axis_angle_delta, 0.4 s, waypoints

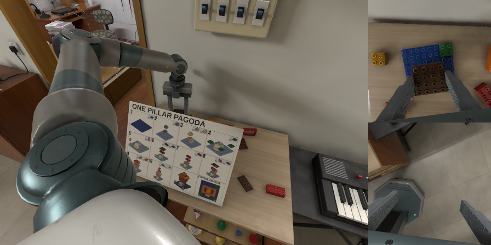R 431 -296 1103, 0 0 -100, 0 -100 0, 128. L 488 615 877, 0 0 -100, 67 -74 0, 63. Base. Head 52 45. Camera 101 62 1475, 43 56 -70, 79 -61 0

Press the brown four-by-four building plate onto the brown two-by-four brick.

right position: 0.2 0.3 0.0; rotation: -0.98 0.20 -0.07 0.1
left rotation: -0.51 0.84 0.17 0.3; gripper: 7.3
base: 0.0 0.0 0.0
head: -0.1 0.0
